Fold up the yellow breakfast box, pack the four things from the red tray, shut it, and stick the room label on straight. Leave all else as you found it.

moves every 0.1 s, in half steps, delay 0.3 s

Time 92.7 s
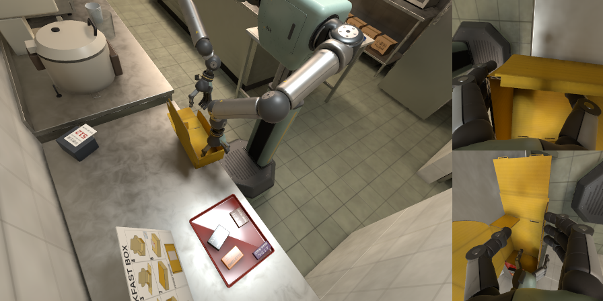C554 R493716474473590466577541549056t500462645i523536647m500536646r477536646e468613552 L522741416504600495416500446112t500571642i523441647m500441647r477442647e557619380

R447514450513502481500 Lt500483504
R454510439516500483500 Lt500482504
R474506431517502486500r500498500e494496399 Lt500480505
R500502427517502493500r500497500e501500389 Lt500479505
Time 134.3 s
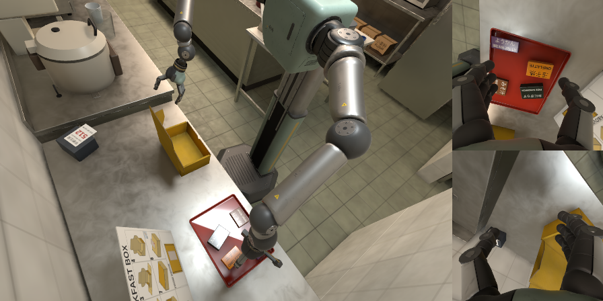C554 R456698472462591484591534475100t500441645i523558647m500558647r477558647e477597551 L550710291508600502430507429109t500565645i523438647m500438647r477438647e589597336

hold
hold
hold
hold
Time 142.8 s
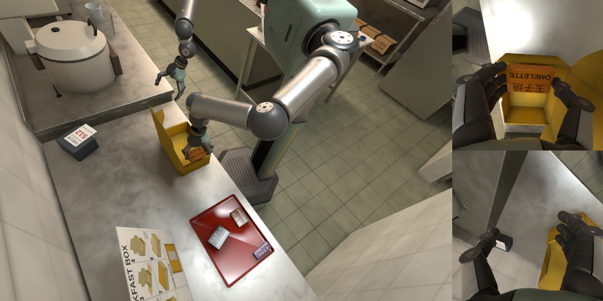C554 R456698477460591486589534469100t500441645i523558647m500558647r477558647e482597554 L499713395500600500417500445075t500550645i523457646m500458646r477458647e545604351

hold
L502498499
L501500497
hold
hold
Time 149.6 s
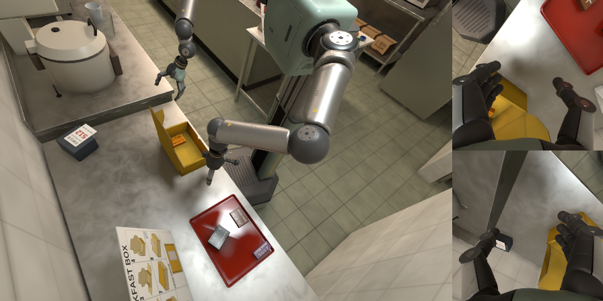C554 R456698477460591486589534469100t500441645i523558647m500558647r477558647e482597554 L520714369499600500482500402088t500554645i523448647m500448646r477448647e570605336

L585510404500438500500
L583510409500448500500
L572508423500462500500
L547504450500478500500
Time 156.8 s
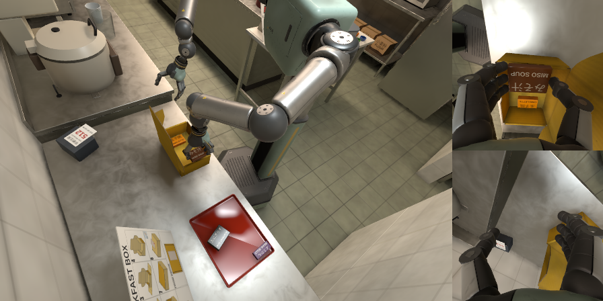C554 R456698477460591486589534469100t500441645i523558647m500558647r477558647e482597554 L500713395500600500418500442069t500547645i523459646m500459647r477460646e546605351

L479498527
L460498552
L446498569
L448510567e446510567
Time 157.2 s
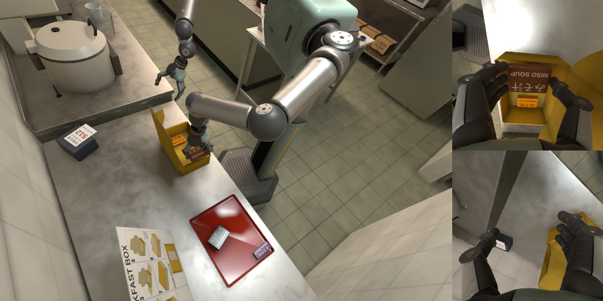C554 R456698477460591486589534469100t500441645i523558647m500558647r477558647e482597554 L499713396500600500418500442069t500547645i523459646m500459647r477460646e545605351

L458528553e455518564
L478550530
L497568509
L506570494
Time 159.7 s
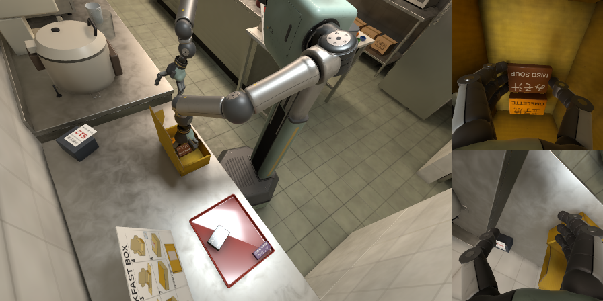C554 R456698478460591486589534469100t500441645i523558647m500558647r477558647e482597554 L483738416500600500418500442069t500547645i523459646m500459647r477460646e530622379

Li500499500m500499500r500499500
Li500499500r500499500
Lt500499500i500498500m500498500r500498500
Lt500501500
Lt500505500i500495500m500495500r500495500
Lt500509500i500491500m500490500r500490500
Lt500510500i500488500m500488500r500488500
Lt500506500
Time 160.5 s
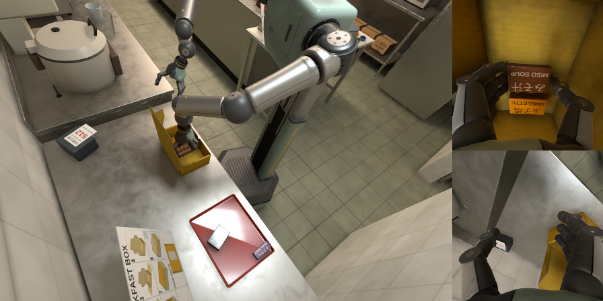C554 R456698478460591486589534469100t500441645i523558647m500558647r477558647e482597554 L483738416500600500418500442074t500549645i523457646m500457647r477457647e530622379

Lt500502500
hold
hold
hold
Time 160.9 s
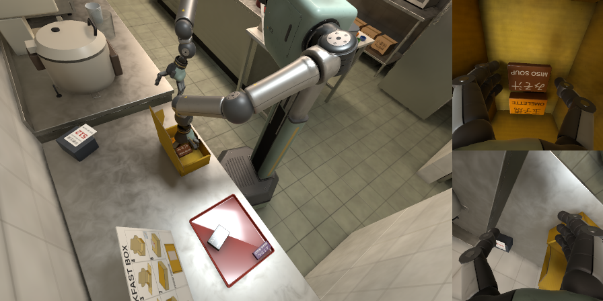C554 R456698478460591486589534469100t500441645i523558647m500558647r477558647e482597554 L483738416500600500418500442095t500558645i523445647m500445647r477445647e530622379

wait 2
L502490499
L502476499
L502452499
L502424499
L511414488e501448464
L526420471e514448450
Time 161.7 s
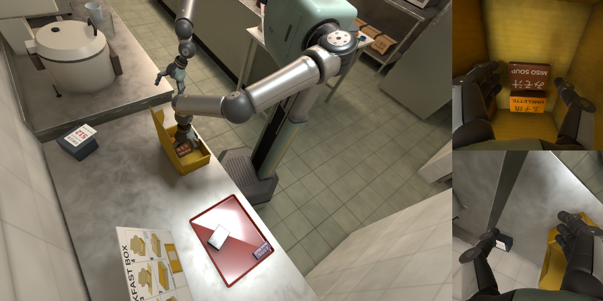C554 R456698478460591486589534469100t500441645i523558647m500558647r477558647e482597554 L483736416500600500418500442094t500557645i523445647m500445647r477445647e530621378

L548440445
L570468417
L583484397502498499500
L587492389502494499500
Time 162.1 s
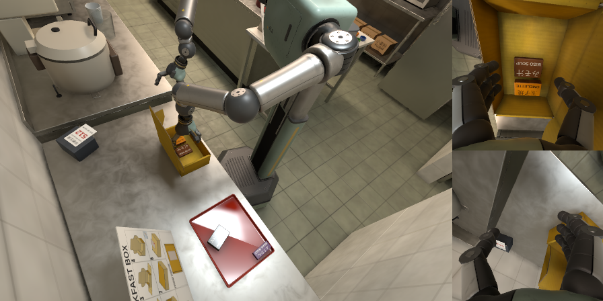C554 R456698478460591486589534469100t500441645i523558647m500558647r477558647e482597554 L484721414499600500418499442095t500557645i523445647m500445647r477445647e532610369

L582494386500490500500
L576498382499488498500e594480433
L571502377499484498500e593480444
L563504373500482500500e591484455
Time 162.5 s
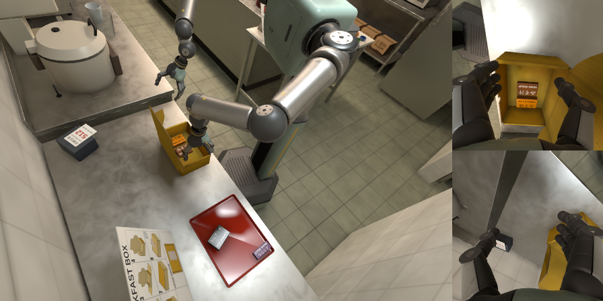C554 R456698477460591486589534469100t500441645i523558647m500558647r477558647e482597554 L499714395499600500419499441095t500557645i523445647m500445647r477445647e549605348

L554506372500482500500
L547506368500482500500
L541508370500482500500
L534510368500480500500
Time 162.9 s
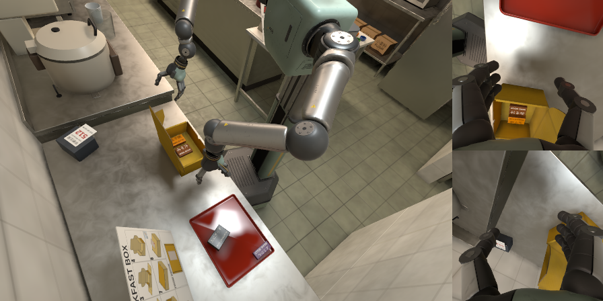C554 R456698477460591486589534469100t500441645i523558647m500558647r477558647e482597554 L516714365500600500427500432095t500557645i523445647m500445647r477445647e571601335

L529510371500482500500
L524510375500486500500e504500499
L519508393498490501500e490498501
L511502429498494501500e490504503
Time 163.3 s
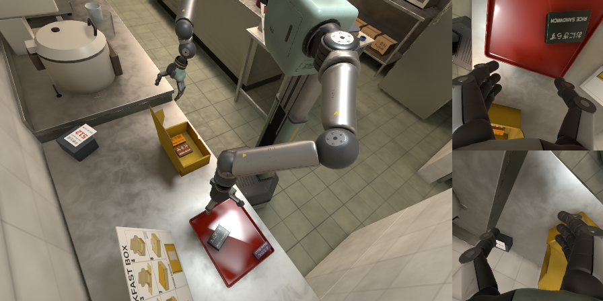C554 R456698477460591486589534469100t500441645i523558647m500558647r477558647e482597554 L526716335500600500437500422095t500557645i523445647m500445647r477445647e585600331

L508500460
hold
hold
L501498504
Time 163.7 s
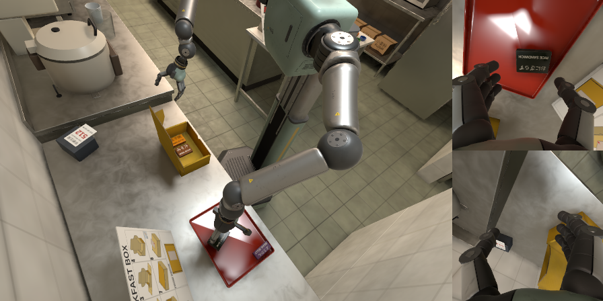C554 R456698477460591486589534469100t500441645i523558647m500558647r477558647e482597554 L530718312500600501444500417095t500557645i523445647m500445647r477445647e586600330

hold
hold
hold
hold
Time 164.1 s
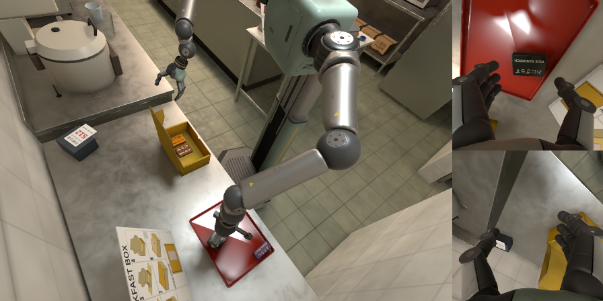C554 R456698477460591486589534469100t500441645i523558647m500558647r477558647e482597554 L530719310500600500444500417095t500557645i523445647m500445647r477445647e586601331

hold
L502496506
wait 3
L501512502
L498528501500498500500
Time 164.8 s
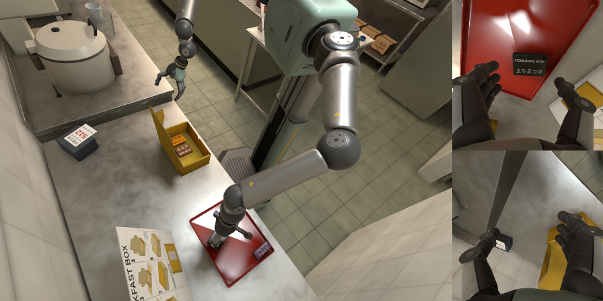C554 R456698477460591486589534469100t500441645i523558647m500558647r477558647e482597554 L530719310500600500444500417095t500557645i523445647m500445647r477445647e586600331

L500546500
L498556501
L500554500
L501546502
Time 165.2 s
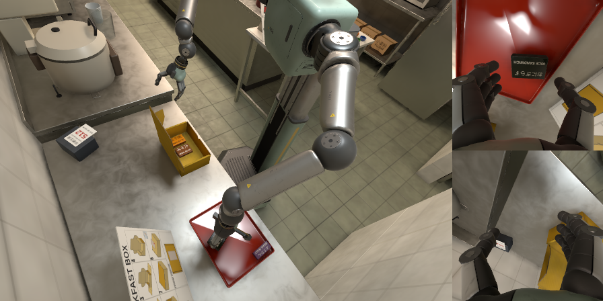C554 R456698477460591486589534469100t500441645i523558647m500558647r477558647e482597554 L530723310500600500445500417095t500557645i523445647m500445647r477445647e584602331

L501528504
L501514504
L503504501
L503500501
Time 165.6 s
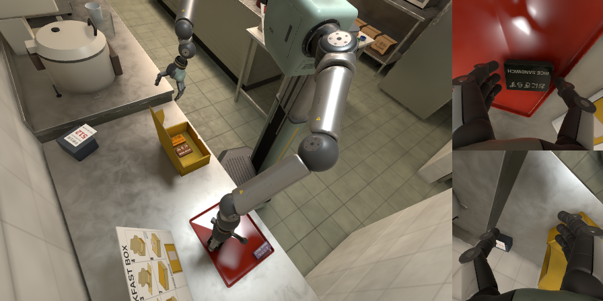C554 R456698477460591486589534469100t500441645i523558647m500558647r477558647e482597554 L530735310500600500445500417095t500557645i523445647m500445647r477445647e579610334

L501498502
hold
Lt500497500i500502500m500502500r500502500
Lt500494500i500505500m500505500r500505500
Lt500491500i500509500m500508500r500509500
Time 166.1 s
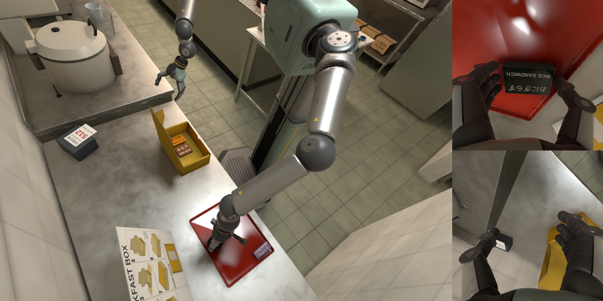C554 R456698477460591486589534469100t500441645i523558647m500558647r477558647e482597554 L530736310500600500445500417095t500557645i523445647m500445647r477445647e578611335

Lt500489500i500511500m500510500r500511500
Li500512500m500511500r500511500
Lt500502500i500501500m500501500r500501500
Lt500497500i500501500m500501500r500501500
Lt500490500i500503500m500502500r500503500
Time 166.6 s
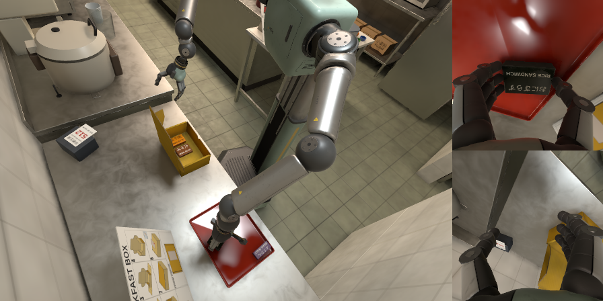C554 R456698477460591486589534469100t500441645i523558647m500558647r477558647e482597554 L529736310500600500445500417082t500551645i523451646m500451647r477452647e578611335

Lt500487500i500504500m500504500r500504500
Lt500485500i500508500m500507500r500508500
Li500509500m500508500
hold
Lr500508500
hold
L503494503
L503484503
L499470504
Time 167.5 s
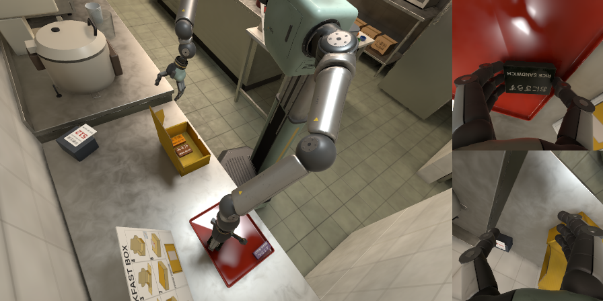C554 R456698477460591486589534469100t500441645i523558647m500558647r477558647e482597554 L529736310500600500445500417080t500551645i523453647m500453647r477454647e578611335

L496456520
L494446542500504500500
L487452573500510500500
L482462602500514500500e494478495
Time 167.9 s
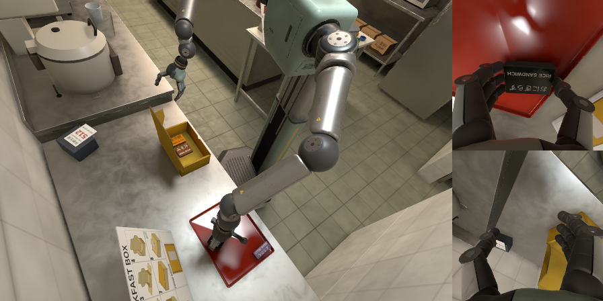C554 R456698477460591486589534469100t500441645i523558647m500558647r477558647e482597554 L529734310500600500445500417080t500551645i523453647m500454647r477454647e579609334

L476470618500516500500
L476472623500518500500
L473474622500520500500
L470474625500520500500
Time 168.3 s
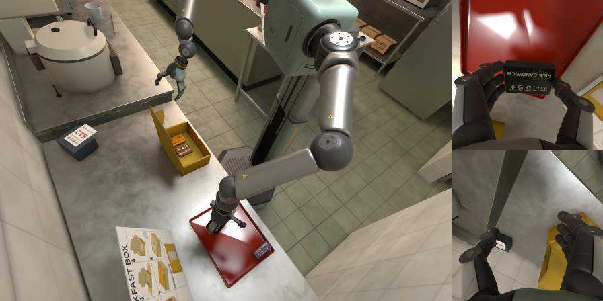C554 R456698477460591486589534469100t500441645i523558647m500558647r477558647e482597554 L526724325500600500440500420080t500551645i523453647m500454647r477454647e583603331

L467476623499520498500
L461478623500520500500e423502528
L457480616500518500500
L452480614502516499500
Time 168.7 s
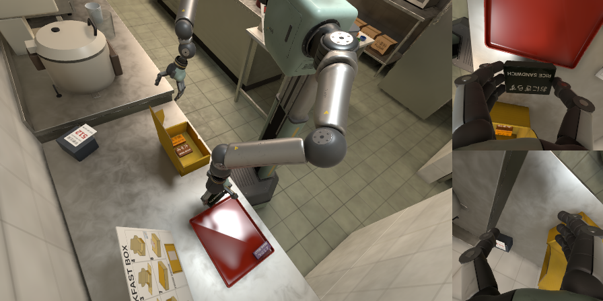C554 R456698477460591486589534469100t500441645i523558647m500558647r477558647e482597554 L520719351499600500429499430080t500551645i523453647m500454647r477454647e577602333

L446484609502512499500
L446488601
L456490574
L473494546
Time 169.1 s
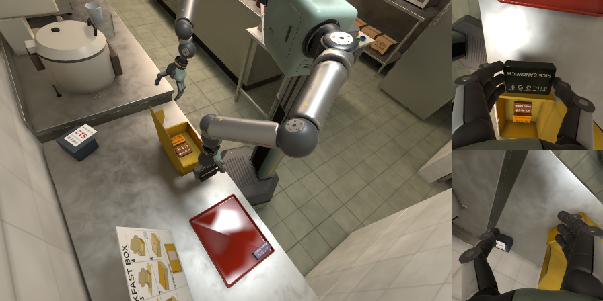C554 R456698477460591486589534469100t500441645i523558647m500558647r477558647e482598554 L512715374500600499421499439080t500551645i523453647m500454647r477454647e561603340

L488496521
hold
L504498499
hold
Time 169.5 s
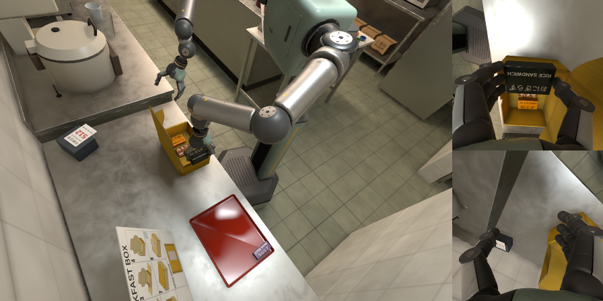C554 R456698478460591486589534469100t500441645i523558647m500558647r477558647e482597554 L500713394500600500418500442080t500551645i523453647m500454647r477454647e547606350

hold
hold
hold
hold
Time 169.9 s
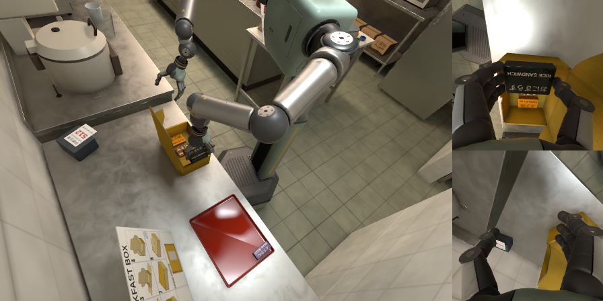C554 R456698477460591486589534469100t500441645i523558647m500558647r477558647e482597554 L500713395500600500418500442080t500551645i523453647m500454647r477454647e547606350

L501498497
hold
hold
hold
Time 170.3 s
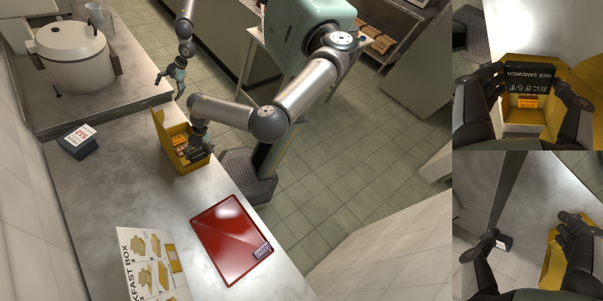C554 R456698477460591486589534469100t500441645i523558647m500558647r477558647e482597554 L500713395500600500418500442080t500551645i523453647m500454647r477454647e547606350

L491498511
L480498523e470498526
L467508535
L462522539
L477544526
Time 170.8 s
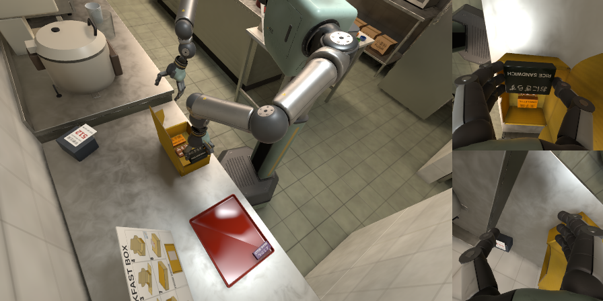C554 R456698477460591486589534469100t500441645i523558647m500558647r477558647e482598554 L499713395500600500418500442080t500551645i523453647m500454647r477454647e546606351

L492560509
L504566499
L509562495
L506550498
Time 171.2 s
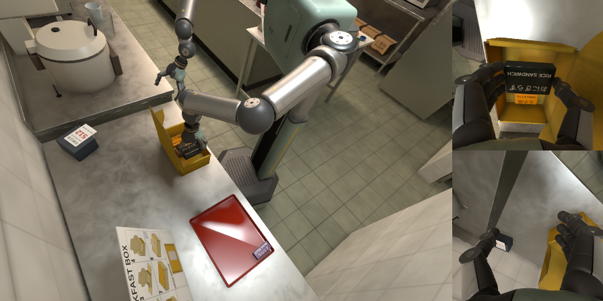C554 R456698478460591486589534469100t500441645i523558647m500558647r477558647e482597554 L492719402500600500418500442080t500551645i523453647m500454647r477454647e539609359

L499536504
L498524507
L497510505
L499502504
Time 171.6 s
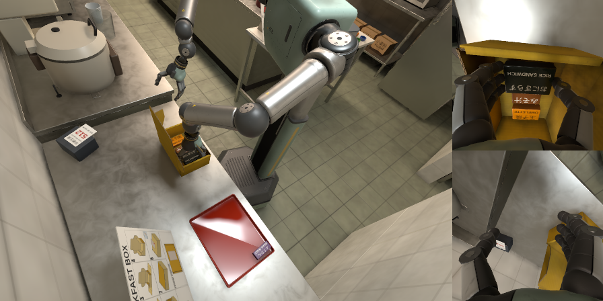C554 R456698477460591486589534469100t500441645i523558647m500558647r477558647e482597554 L492732402500600500418500442080t500551645i523453647m500454647r477454647e538617363

hold
L502498499
hold
Lt500489500i500506500m500505500r500505500
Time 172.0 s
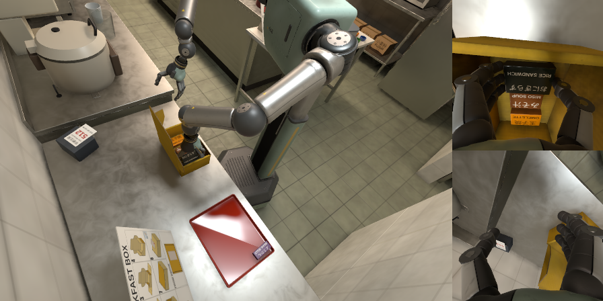C554 R456698478460591486589534469100t500441645i523558647m500558647r477558647e482597554 L491736403500600500418500442080t500551645i523453647m500454647r477454647e538619365

Lt500496500i500502500m500502500r500502500
Lt500501500i500499500m500499500r500499500
hold
Lt500501500i500499500m500499500r500499500
Li500499500m500499500r500499500
Lt500503500i500497500m500497500r500497500
Lt500506500i500493500m500493500r500493500
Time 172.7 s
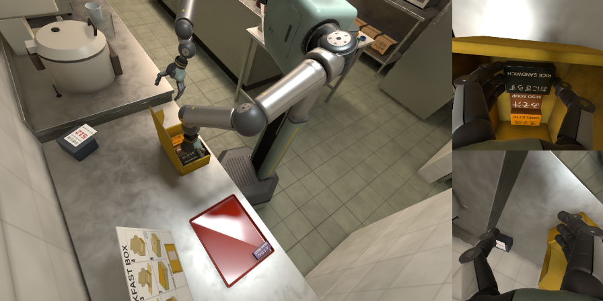C554 R456698477460591486589534469100t500441645i523558647m500558647r477558647e482597554 L491736403500600500418500442083t500553645i523452647m500453647r477453647e538620365

Lt500505500i500494500
Lt500502500
hold
Lt500499500
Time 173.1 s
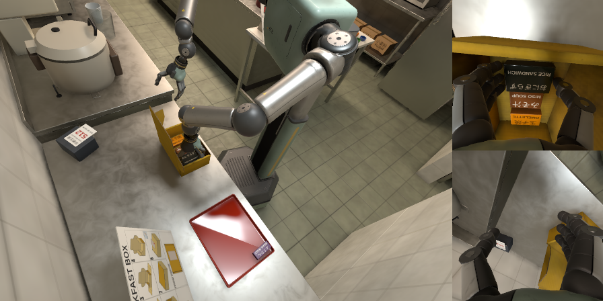C554 R456698477460591486589534469100t500441645i523558647m500558647r477558647e482597554 L491736403500600500418500442088t500556645i523449647m500449647r477450647e538619365

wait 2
L502496499
L504484499
L504466499
L504438499
L506418498e501454477
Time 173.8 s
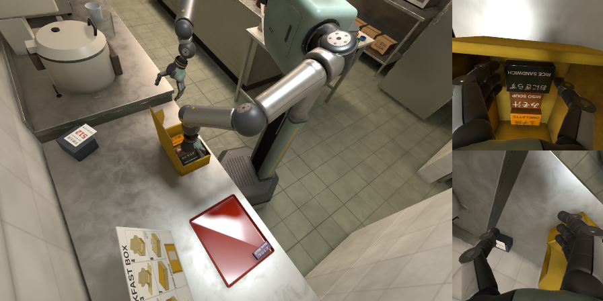C554 R456698477460591486589534469100t500441645i523558647m500558647r477558647e482597554 L491736403500600500418500442094t500557645i523445647m500445647r477446647e538619365

L523420480e513446462
L544434459e536456447
L569454432
L585474410
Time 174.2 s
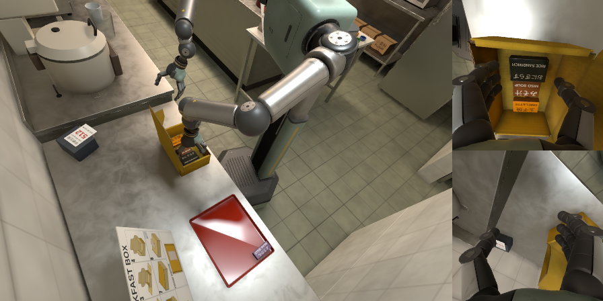C554 R456698477460591486589534469100t500441645i523558647m500558647r477558647e482597554 L492723403499600500418500442094t500557645i523445647m500445647r477446647e539612360

L590488399
L588494393
L584498394500498500500
L583502390e602478458
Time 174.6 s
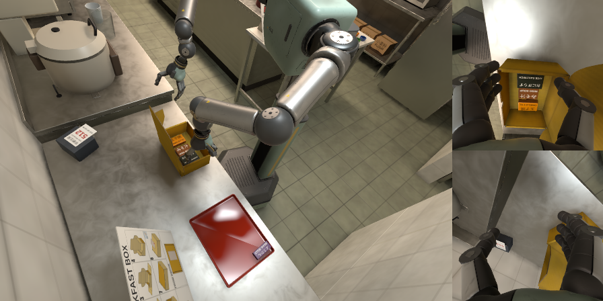C554 R456698478460591486589534469100t500441645i523558647m500558647r477558647e482597554 L505713389499600500418500442094t500557645i523445647m500445647r477446647e552604345

L579504391499496498500
L577504390
L576508388500496500500
L574510389
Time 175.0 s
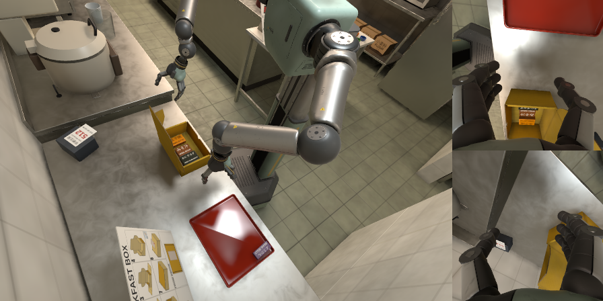C554 R456698477460591486589534469100t500441645i523558647m500558647r477558647e482597554 L524713364499600500419500442094t500557645i523445647m500445647r477446647e577600333

L574508389500498500500
L575508386500496500500
L575510386500496500500
L572508389500496500500
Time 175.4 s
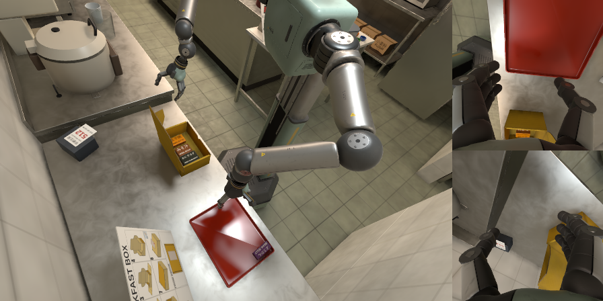C554 R456698477460591486589534469100t500441645i523558647m500558647r477558647e482597554 L538714342500600500420500439094t500557645i523445647m500445647r477446647e598597329

L569508392
L563508401498498501500
L548506426
L531502453
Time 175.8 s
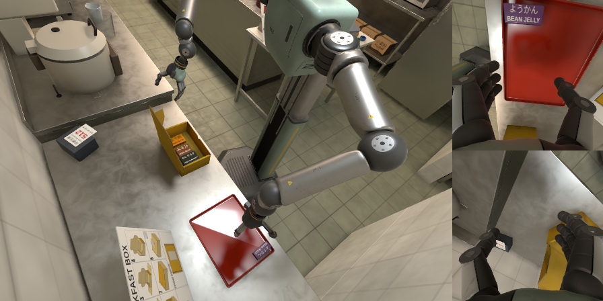C554 R456698477460591486589534469100t500441645i523558647m500558647r477558647e482597554 L557717314500600501422500437094t500557645i523445647m500445647r477446647e611596329

L514498479
hold
hold
hold
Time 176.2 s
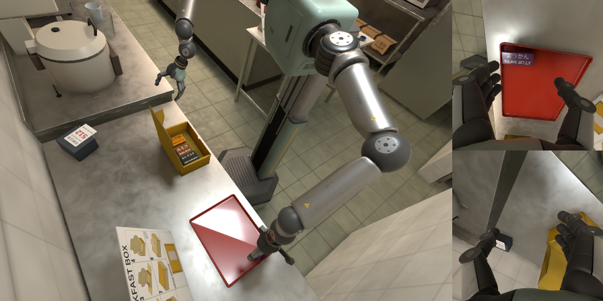C554 R456698477460591486589534469100t500441645i523558647m500558647r477558647e482597554 L568719296500600500423500437094t500557645i523445647m500445647r477446647e613597329

hold
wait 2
L500498506
hold
hold
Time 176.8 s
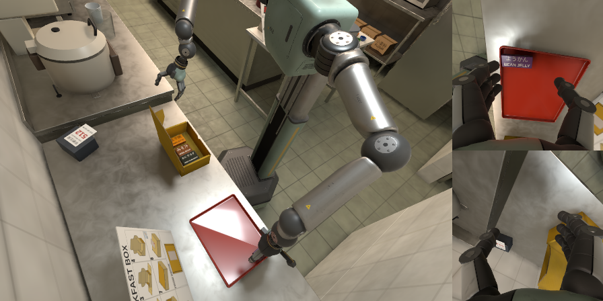C554 R456698477460591486589534469100t500441645i523558647m500558647r477558647e482597554 L568719295500600500423500437094t500557645i523445647m500445647r477446647e613597329

hold
L496508495500498500500
L492522488e461508497
L485538479500498500500
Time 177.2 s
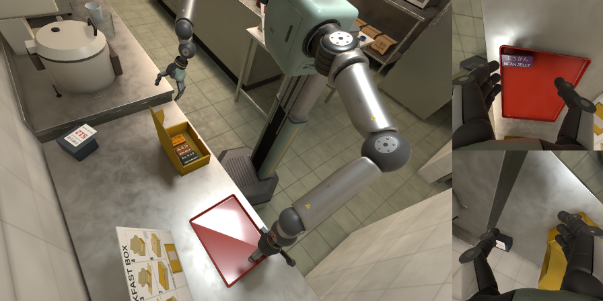C554 R456698477460591486589534469100t500441645i523558647m500558647r477558647e482597554 L568719296500600500423500437094t500557645i523445647m500445647r477446647e613597329

L480550475
L488550483
L495540491
L499526498498498501500
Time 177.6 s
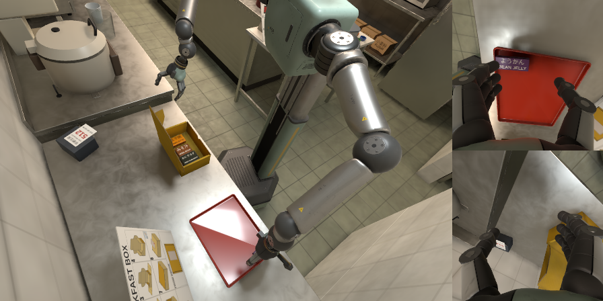C554 R456698477460591486589534469100t500441645i523558647m500558647r477558647e482597554 L566724293500600500423500436094t500557645i523445647m500445647r477446647e606599329

L501514502
hold
hold
hold
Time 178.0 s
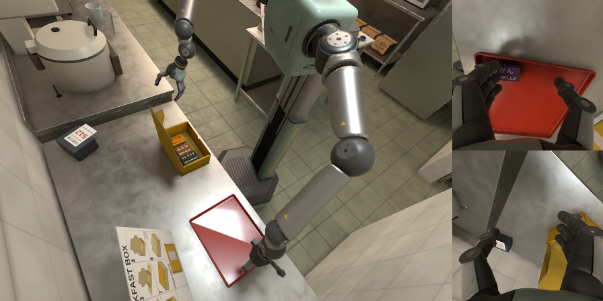C554 R456698477460591486589534469100t500441645i523558647m500558647r477558647e482597554 L564734289500600500424500435094t500557645i523445647m500445647r477446647e598605330

L503498501
L503500501
L503500503
L501500504
